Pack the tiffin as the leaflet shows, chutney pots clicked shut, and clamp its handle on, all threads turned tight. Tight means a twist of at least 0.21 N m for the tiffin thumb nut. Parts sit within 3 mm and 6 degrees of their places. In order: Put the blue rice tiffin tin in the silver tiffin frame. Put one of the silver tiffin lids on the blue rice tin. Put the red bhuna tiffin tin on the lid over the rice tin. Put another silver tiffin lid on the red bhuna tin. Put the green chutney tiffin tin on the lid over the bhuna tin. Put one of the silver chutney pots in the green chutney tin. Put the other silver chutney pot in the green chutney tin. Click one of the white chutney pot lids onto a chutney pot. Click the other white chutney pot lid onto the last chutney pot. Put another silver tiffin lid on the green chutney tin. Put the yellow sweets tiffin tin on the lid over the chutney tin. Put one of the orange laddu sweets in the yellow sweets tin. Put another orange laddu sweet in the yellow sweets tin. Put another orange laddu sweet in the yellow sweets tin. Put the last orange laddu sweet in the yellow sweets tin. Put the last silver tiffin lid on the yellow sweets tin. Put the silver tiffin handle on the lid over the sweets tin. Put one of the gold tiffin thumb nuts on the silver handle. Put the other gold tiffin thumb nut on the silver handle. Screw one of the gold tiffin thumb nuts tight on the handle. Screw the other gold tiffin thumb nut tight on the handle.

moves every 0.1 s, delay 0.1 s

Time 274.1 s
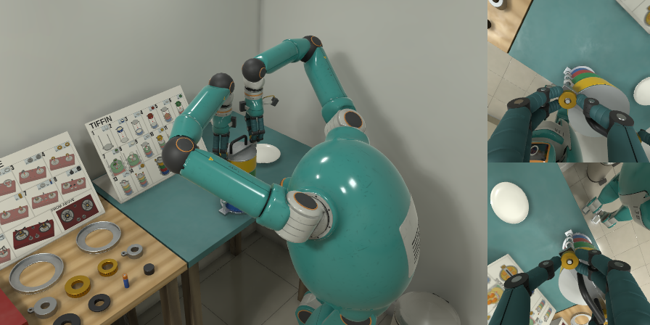C534 R513708596500600500534500406018t500481645i512517646m488517646e561656652 L489710570500600500519500598018t500519645i512484646m488482646e466665501

R500500500500498500500t500503499i500497499m500498499 L500500499500499500500t500494498i500504499m500505499
R500500499500496500500t500501500i500499500m500499500 L500500500500496500500t500499500i500501500m500501500
R500500499500491500500t500499500i500501500m500501500 L500500500500491500500t500501500i500499500m500498500
R500500500500484500500t500498500i500503500m500503500 L500500500500484500500t500502500i500497500m500497500
R500500500500473500500t500498499 L500500500500472500500e503492497
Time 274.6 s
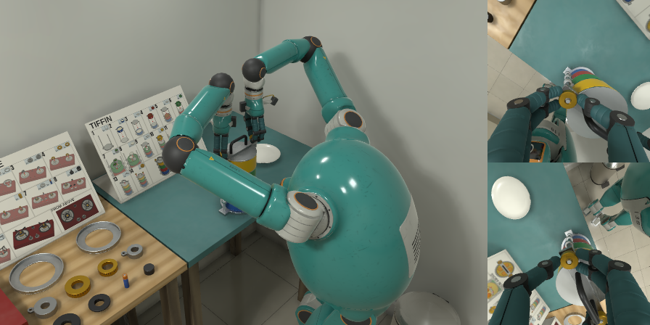C534 R513708596500600500544500410022t500479646i512519647m488518646e561656652 L489710570500600500510500600022t500520645i512482646m488481646e466664500

R500500499500458500500 L500500500501458500500
R500500499500449499500e494507502 L500500499501449499500
R500501499500447499500t500499500i500501500m500501500 L499501499500447499500
R499500499500446500500i500501500e495508502 L499500500500447500500e508483497
R500501500500446500500t500499501i500501500m500502501 L500499500500446500500
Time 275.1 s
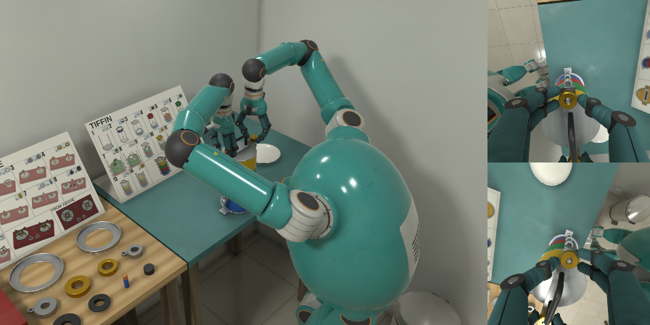C534 R513708596500600500597500474026t500478645i512521647m488521646e558660653 L489710570500600500431500572025t500522645i512480646m488479646e468659498

R501500500500458500500 L500499499500458499500i500499500
R500500500500480499500 L500500500501480499500t500501500i500498500
L499500500m500499500
hold
Lt500501500
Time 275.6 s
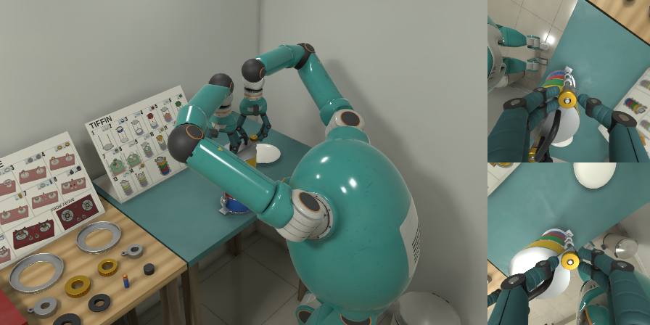C534 R513708596500600501597500523028t500477646i512522647m488522647e556663654 L489710570501600501405500531027t500522645i512478646m488478646e471654497

R500500500500501500500t500503499i500497499m500497499 L501500500500501500500
R500500500500504500500t500513496i500490497m500490497 L500500500499504500500t500492497i500506498m500506498
R500500500500509500500t500504499i500497499m500497499 L500500500499509500500t500498500i500503500m500503500
R500500500500516501500t500512496i500490497m500490497e504495499 L500500500500516501500i500501500m500501500
R500500500500528501500t500519491i500484494m500485494 L500500500500528501500t500490497i500507498m500508498
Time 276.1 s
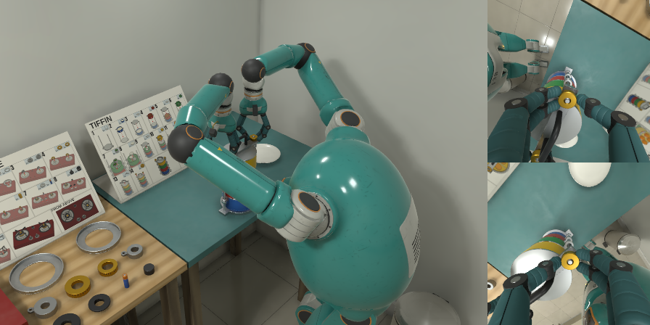C534 R513708596500600501599500513021t500481645i512519646m488519646e556663654 L489710570500600500409500541022t500520644i512481646m488480646e470655498

R500499501500542500500t500519492m500485495 L500500500500542500500t500477490i500517493m500517493
R500499501500551500500e506490497 L500500501500551500500t500473486i500521491m500521491
R500499501500554501500i500486495m500488496 L501500500500553501500t500477488i500517493m500518492
R500499501501554501500t500516493e506490497 L501500500500554501500t500481491i500515495m500517494
R500499500501553500500t500515494i500487496m500489497 L501500500499554500500t500480491
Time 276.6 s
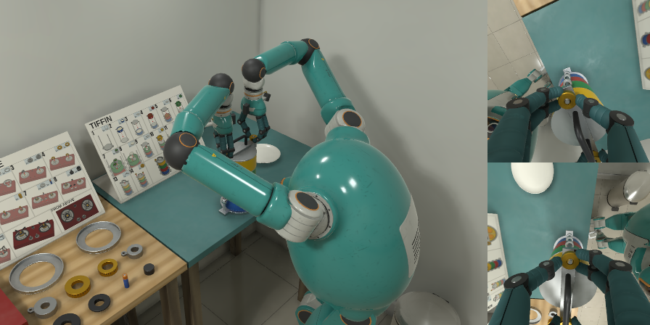C534 R513708596500600500574500433018t500482644i512518646m488517645e559659653 L489710570500600501471499596017t500517644i512484645m488482645e467661499

R500499500500542500500 L501500499499542500500t500481491
R500499500500520501500t500514494m500490497 L501500499500519500500t500482492i500514495m500516495
Rt500514495i500488496m500491497 L500500499500505500500t500483493i500512496m500514495
R500500499500500500500t500512495i500489496 L500500499
Rt500512496m500492497 Lt500484493i500511496m500513495
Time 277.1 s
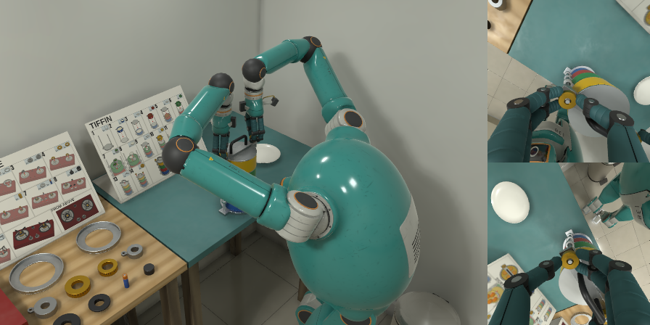C534 R513708597499600501534501406018t500482645i512518646m488517646e561656652 L489710570500600500520500598018t500518644i512484645m488483646e466665500

R500500500500499500500t500506498i500495499m500496499 L500500499500498500500t500492497i500506498m500507498
R500500500500496500500t500501500i500500501m500500501 L500500499500496500500t500499500i500501500m500501500
R500500499500491500500t500499500i500502500m500502500e501498499 L500500499500491500500t500501500i500499500m500498500
R500500499500484500500t500498500i500503500m500503500 L500500500500484500500t500501500i500497500m500497500
R500500500500473499500t500498499 L500501500501472500500e503491496
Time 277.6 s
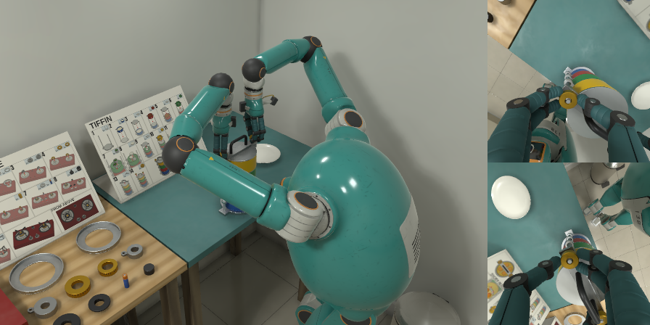C534 R513708596499600500544500410022t500480645i512520647m488518646e561656652 L489710570500600500510500600021t500520645i512483646m488481646e466665500

R500500500500458499500 L499500500501458500500
R500500499500449500500m500502500e494508502 L499500499500449500500t500500499
R500500499500446500500t500499501m500502500 L499499500500446499500
R500500499500446500500t500498501m500502500e494507501 L500499500501447499500
R500501500500446499500 L500500499500446500500
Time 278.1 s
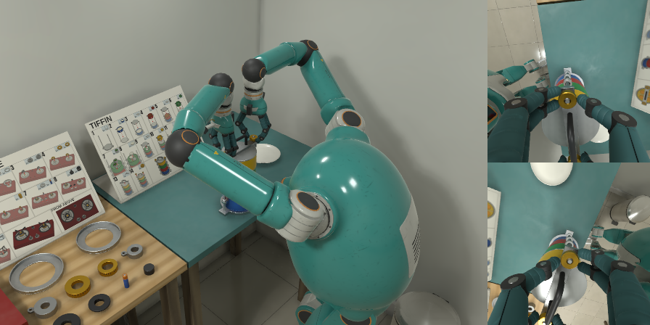C534 R513708596500600501597501475026t500478645i512522647m488521646e558660654 L489710570500600500430500572024t500521644i512481646m488479646e468659498

R500500500500459499500 L500500499500458500500
R500500500499481500500 L500500500500480500500
Lt500499500
R500500500500499500500i500501500
hold
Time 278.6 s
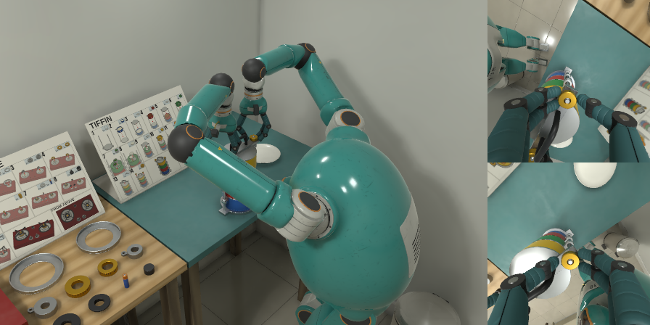C534 R513708596500600500597500522028t500477645i512522647m488522646e557663654 L489710570500600500405500531024t500521644i512481646m488479646e470654497

hold
R500500500500502500500t500504500i500495500m500495500 L500500501500501500500t500498502i500503501m500503501
R501500500500503500500 L501500501500502500500
R501500500500503500500t500504500i500495500 L501500501500503500500t500503501i500498501m500504501
R500500500500504500500t500502499i500498499m500498499 L500501500500505500500t500495498i500504499m500504499
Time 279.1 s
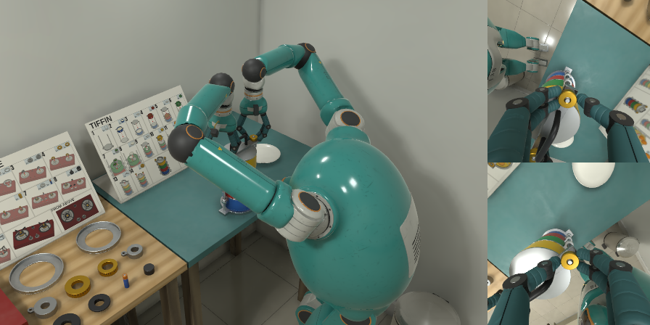C534 R513708596500600500598500520022t500480645i512519647m488519647e557663654 L489710570500600500406500533022t500520646i512481647m488481647e470655498

R500500500500511500500t500512496i500491497m500492497 L500501500500511500500t500483492i500512495m500511495
R500500500500520500500t500521491i500484494m500485494e503493497 L500501500500520500500t500476489i500518492m500517492
R500500500500535500500t500523489i500482493m500483493 L500500500500535500500t500484493i500512495m500512495
R500499500501548501500t500523489i500481493m500482493 L500500500500548500500t500484494i500513496m500512496e496509504
R500499501501552501500t500522490i500483493m500484494 L500500500500552501500t500483494
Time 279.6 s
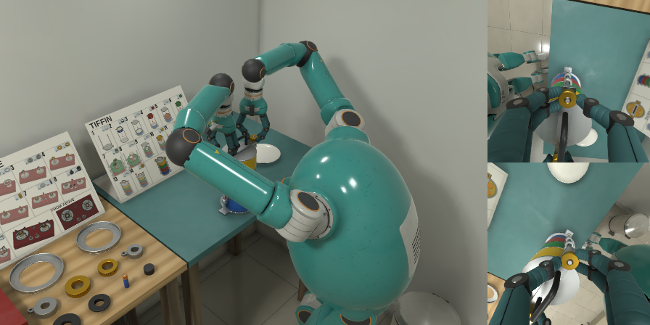C534 R513708596500600500597500477017t500482645i512517646m488516646e558661654 L489710570501600500428500570018t500518644i512483646m488483646e469658498

R500499501500553501500t500521490e507490497 L500500500500553501500t500481492i500515495m500513495
R500499500500554500500t500520491i500484494 L500500500499554500500t500483493i500514495m500513495
R501499500500551500500m500485495 L500500500500551500500t500482492i500515495m500514495
R500499500500531500500 L500500500500531500500t500484493i500513495m500512495
R500499500500511500500 L500500500500510501500i500514495
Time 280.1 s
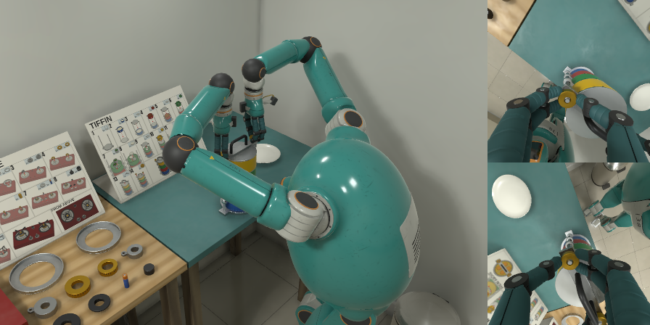C534 R513708597500600500538500408017t500482645i512517646m488517646e561657653 L490710570501600500516500599018t500518645i512483646m488483646e466664500

Lt500482492i500515494m500514495
Rt500519492i500485495m500486495 L499500500t500480491i500516494m500515494
Rt500514494i500489496m500489496 Lt500486495i500511497m500510497
R500499499501499500500t500505498i500496499m500496499 Lt500495499i500504499m500503499
R500500500501498500500t500499500i500501500m500501500 L499500500500499500500t500501500i500499500m500499500
R500500500500497500500t500498500i500502500m500502500 L499500500500497500500t500502500i500498500m500498500
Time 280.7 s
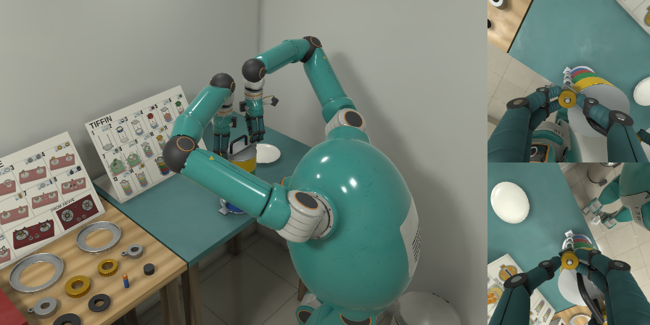C534 R513708596500600501535501406019t500481645i512518646m488517646e561656652 L490710570500600500519500598020t500519645i512482646m488482646e466664501

R500500500500495500500t500498500i500503500m500503500 L499501500500495500500t500502500i500497500m500498500
R500500500500489500500e501499500 L500500500500488499500
R500500500500480500500m500502500 L500500500500479499500t500501500
R499500499500465500500 L499500500500465500500
R499500499499452499500e495507502 L499500500500453500500m500499500
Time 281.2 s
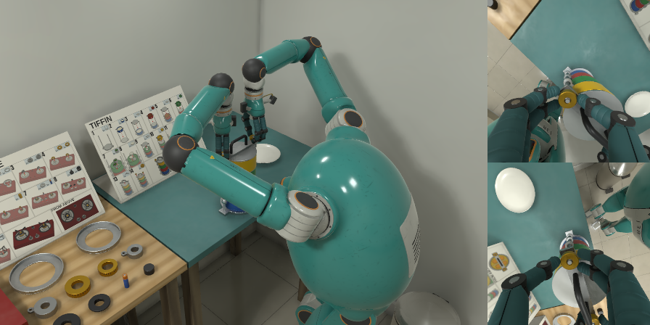C534 R513708596500600501558501418025t500478645i512521647m488520646e561657653 L489710570500600500492500600025t500521645i512479647m488480646e466663500

R500500500499448499500t500499500i500501500m500501500 L500500500501448500500t500501500e506486496
R500500500500447500500m500502500 L500500499501447500500m500499500
R500500499500446500500i500501500 L500499499500447499500t500501500i500499500
R500501499500450499500t500499500i500501500 L500501500500450499500t500501500m500499500
R500500500500470500500 L500500500500469500500t500501500
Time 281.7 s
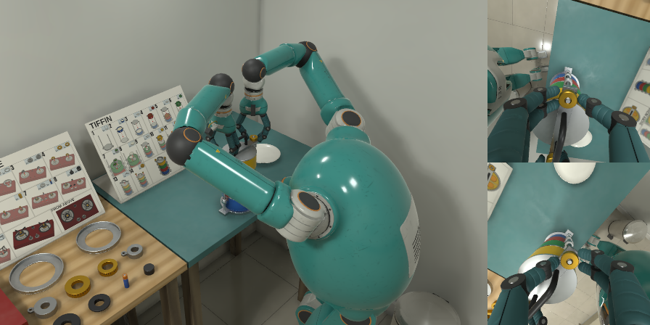C534 R513708596500600501600500505027t500478645i512522647m488522646e557662654 L489710570500600500412500548027t500522645i512478647m488479646e469657498

R500500500500489500500 Lm500499500
L500499500
L500500500500500500500
R500500500 L500500500
hold
R500500500500501500500t500504500i500495500m500496500 Lt500496500i500505500m500505500
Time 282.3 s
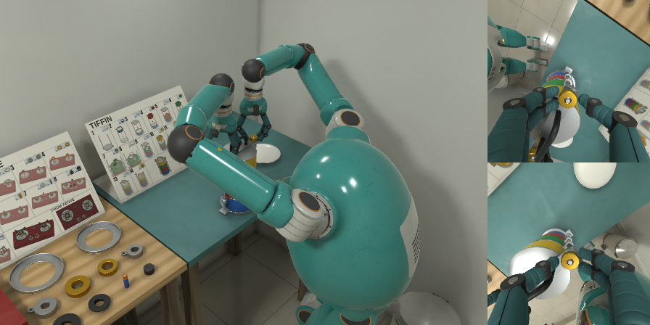C534 R513708596500600501597500523028t500477645i512522647m488522646e556664654 L489710570500600500405500531028t500523645i512478647m488478646e470655498

R500500500500502500500e503497500 L499500500500501500500
R500500500500502500500t500504500i500495500m500496500 L499500500500503500500t500496500i500505500m500499500e501498499
R500500500500503500500t500499500i500499500m500501500 L499500500500503500500t500498499i500501499m500503499
R500500500500507500500t500508497i500494497m500495498 L500499501500507500500t500495498i500504498m500506498
R500501500500514500500t500517493i500486494m500488495 L500502500500514500500t500493498i500506498m500508498
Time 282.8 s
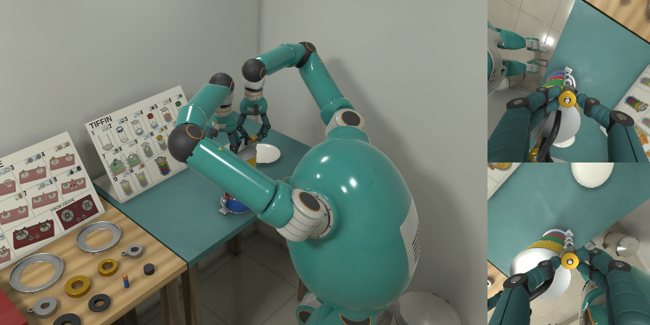C534 R513708596500600501598500518022t500480645i512519647m488520646e557662654 L489710570500600500407500536022t500520645i512481647m488479646e471654498

R500500500500526501500t500523489i500482492m500482493 L500500500500526500500t500493498i500507498
R500499501500541501500t500520491i500483494m500485495 L500500500500540500500t500493498i500508498
R500499501500550500500t500517493i500485495m500487496e506490497 L501500501500550501500t500492497m500506498
R500499501500554500500m500488496 L501500501500554501500t500491497i500509498m500507498
R501499501501555501500i500486495 L501500500500555500500t500490497i500509497m500508498
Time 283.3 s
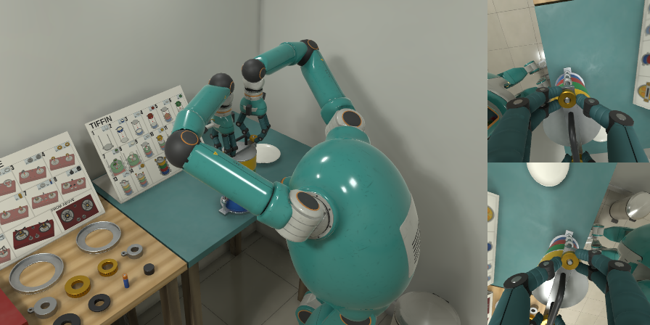C534 R513708596500600500587500451018t500482644i512517646m488517646e559660653 L489710570500600500451500587019t500518645i512482646m488482646e468659499

R501499501501554501500t500519491i500484494m500486495e506491497 L500501500500554500500t500489496i500510497
R500499500500543500500t500518493i500486495m500488496 L500501500500543501500t500488495i500511496m500509497
R500499500500522500500t500520491i500484494m500486495 L500500500500522501500t500487495m500510497
Rt500519491i500485494m500487495 Lt500486495i500512496
Rt500515494i500488496m500490497 Lm500511497
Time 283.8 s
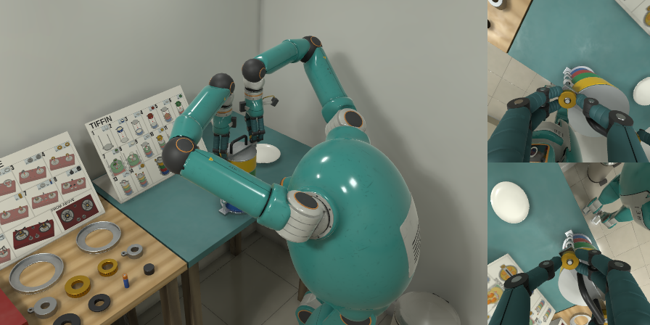C534 R513708597500600500534501406018t500482644i512517646m488517646e561656652 L489710570500600500520500598018t500518645i512483646m488482646e466665500

Rt500516493i500487495m500489496 Lt500485494m500511496
Rt500515494i500488496 Lt500487495i500511496m500510497
Rm500490496 Lm500509497
Rt500514494 Lt500488496i500510497
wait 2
Rt500508497i500494498m500495498 Lt500493498i500505499m500505499
R500499500500499500500t500501500i500499500m500499500 L500501500500499500500t500499500i500501500m500501500
R500499500500497500500t500499500i500501500m500501500 L500501500500497500500t500501500i500499500m500499500
R500499500500495500500t500498500i500503500m500502500 L500501500500495500500t500503500i500497500m500497500
R500500500500488500500t500498500m500502500 L500501500500489500500t500503499i500497499
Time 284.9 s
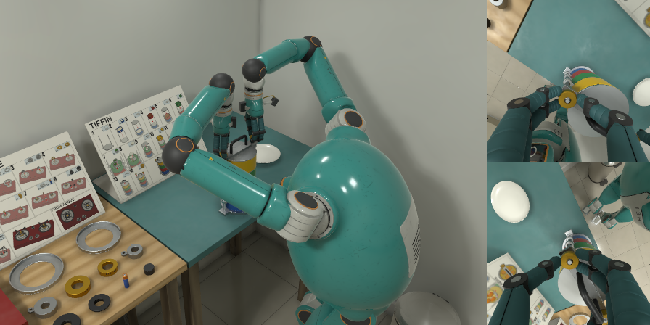C534 R513708596500600500536501407021t500480645i512518647m488518646e561656652 L489710570500600501517499599021t500519646i512482647m488481647e466665500

R499500500500480500500 L500501500500480500500m500498500
R499500499500466500500e498503501 L499500500500465499500t500502500e503489497
R500500499500453499500t500499500i500501500m500502500 L499499500500452499500i500498500
R501500499500447499500i500501500 L500499500500448500500m500499500
R500500500499446499500t500499500e495509503 L500499500500446500500
